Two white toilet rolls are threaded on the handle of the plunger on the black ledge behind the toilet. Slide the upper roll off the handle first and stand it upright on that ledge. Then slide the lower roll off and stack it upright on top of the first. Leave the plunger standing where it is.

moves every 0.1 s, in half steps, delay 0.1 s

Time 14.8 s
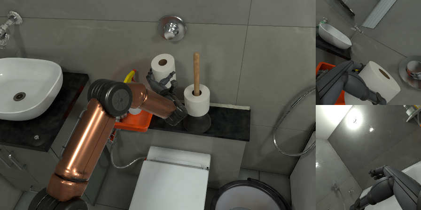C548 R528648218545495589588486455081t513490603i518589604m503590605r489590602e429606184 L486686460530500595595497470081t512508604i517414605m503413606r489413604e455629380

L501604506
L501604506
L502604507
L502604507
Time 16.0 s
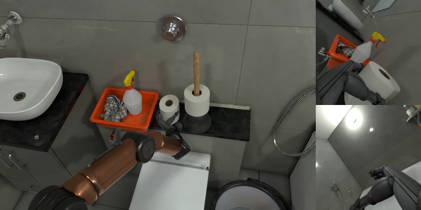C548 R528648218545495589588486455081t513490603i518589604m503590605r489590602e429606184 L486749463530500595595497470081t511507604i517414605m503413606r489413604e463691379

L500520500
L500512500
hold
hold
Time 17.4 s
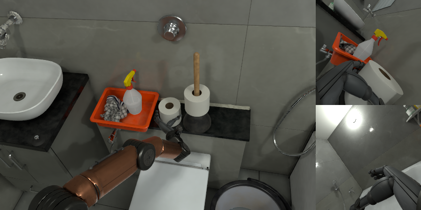C548 R528648218545495589588486455081t513490603i518589604m503590605r489590602e429606184 L486753463530500595595497470081t513521598i517400598m503400599r490402597e463698376

Lt500499501i500501501
Lt500499500
Lt500500499
L497494490
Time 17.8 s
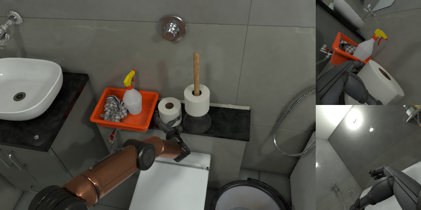C548 R528648218545495589588486455081t513490603i518589604m503590605r489590602e429606184 L486753463530500595595497470081t513521598i517401598m503400600r489400596e463698376

L494486472
L494474452
L498462435500502500500e506420525
L512450433498512499500
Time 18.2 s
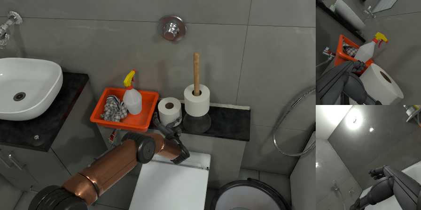C548 R528648218545495589588486455081t513490603i518589604m503590605r489590602e429606184 L485750457530500595595497470081t513521597i517401598m503400600r489400596e464689380

L533442442497524500500
L550436455497532500500t500507496i500493495m500493495r500493495
L559436467496534499500
L562438479496526499500t500505496
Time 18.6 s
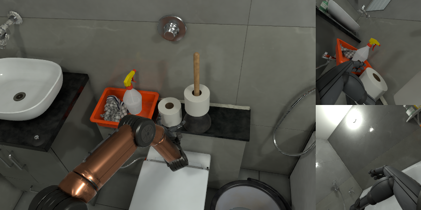C548 R528648218545495589588486455081t513490603i518589604m503590605r489590602e429606184 L492738444545502589589496455081t513523597i518399597m503399598r489398595e466670383

L568438494r500498498
L565446505500504500500
L550460511
L530476511
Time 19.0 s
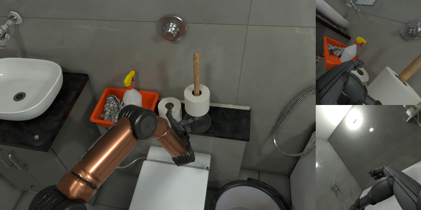C548 R528648218545495589588486455081t513490603i518589604m503590605r489590602e429606184 L506725442556503583583495444081t513528593i518394593m503393595r489393591e469658380

L512490504
hold
hold
hold
L511502516
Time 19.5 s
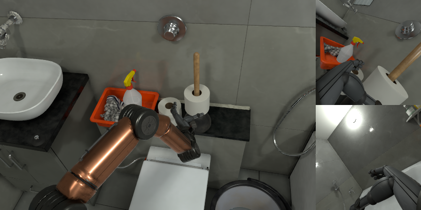C548 R528648218545495589588486455081t513490603i518589604m503590605r489590602e429606184 L510722443556503583583495444081t513528593i518394593m503393595r489393591e470657380

L523504533
L530506543
L530504546
L523502538499500502500
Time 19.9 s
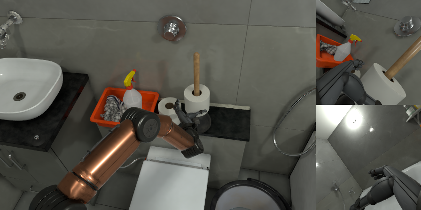C548 R528648218545495589588486455081t513490603i518589604m503590605r489590602e429606184 L514723450556503583583495444081t513528593i518394593m503393595r489393591e471661379

L516502525
L511500519
L511498516
L505498509
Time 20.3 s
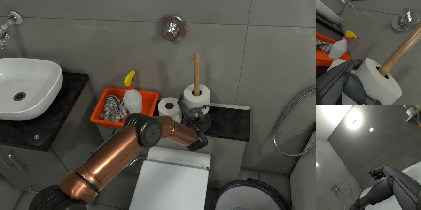C548 R528648218545495589588486455081t513490603i518589604m503590605r489590602e429606184 L519724456556504583583495445081t513528593i518394593m503393595r489393591e472667379

hold
L500500500
Lt500498502i500503502m501502502r500502502
Lt500495503i500505503m501502501
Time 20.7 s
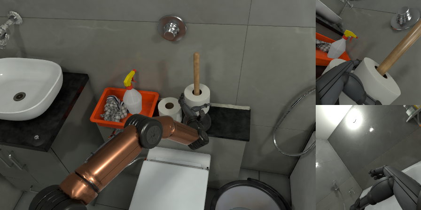C548 R528648218545495589588486455081t513490603i518589604m503590605r489590602e429606184 L519724457556504583583495445081t513528593i518394593m503393595r489393591e472668378

Lt500488507i500509505m500505502r500505504
Lt501477510i500514506m500508502
Lt500479509i500513505m500507502r500505504
Lt500488505i500509504r500505503
